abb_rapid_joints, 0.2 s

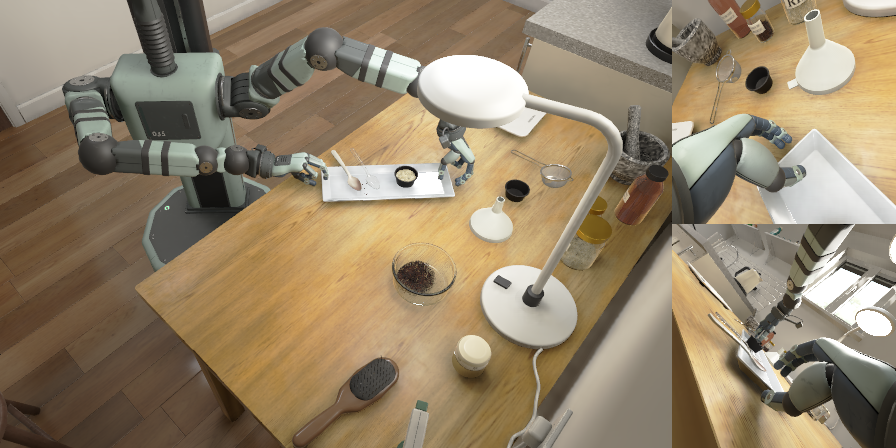R joints 101 -18 80 86 0 19 -76, 317 391 32, 9 71 -70, 8 70 71, 29, tips 13 17 104, 20 58 105, 5 59 105, -9 34 53. L joints 155 36 -66 67 -18 -50 40, 326 709 31, 17 -33 -93, -2 -94 33, 35, tips 12 -18 104, 19 -64 105, 5 -67 105, -9 -35 52. Torso joints 416. Camera 1185 403 898, -64 2 -77, 3 100 0
T_ROB_R: MoveAbsJ [100.8,-18.4,80.4,85.8,-0.2,19.1,-75.9], vmax, fine, tool0;
T_ROB_R: g_MoveTo 29.3;
T_ROB_R: Set_thumb [12.8,16.5,104.1];
T_ROB_R: Set_index [20.3,58.1,105.0];
T_ROB_R: Set_middle [5.3,58.7,105.0];
T_ROB_R: Set_ring [-8.7,34.1,52.6];
T_ROB_L: MoveAbsJ [155.2,36.2,-66.0,66.6,-17.6,-49.9,40.2], vmax, fine, tool0;
T_ROB_L: g_MoveTo 34.7;
T_ROB_L: Set_thumb [12.5,-18.0,103.8];
T_ROB_L: Set_index [19.4,-64.0,105.4];
T_ROB_L: Set_middle [4.9,-66.6,104.6];
T_ROB_L: Set_ring [-8.7,-34.6,51.5];
Set_torso [415.9];

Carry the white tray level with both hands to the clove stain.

T_ROB_R: MoveAbsJ [103.3,-16.2,82.4,88.5,1.9,19.4,-73.8], vmax, fine, tool0;
T_ROB_R: g_MoveTo 28.6;
T_ROB_R: Set_thumb [12.9,18.1,103.8];
T_ROB_R: Set_index [20.4,58.5,105.1];
T_ROB_R: Set_middle [5.2,59.2,105.1];
T_ROB_R: Set_ring [-8.7,33.4,54.5];
T_ROB_L: MoveAbsJ [156.6,36.0,-66.4,64.2,-17.5,-53.0,40.1], vmax, fine, tool0;
T_ROB_L: g_MoveTo 35.7;
T_ROB_L: Set_thumb [12.5,-15.6,104.4];
T_ROB_L: Set_index [19.8,-64.0,105.5];
T_ROB_L: Set_middle [4.9,-63.6,105.6];
T_ROB_L: Set_ring [-8.7,-33.6,55.5];
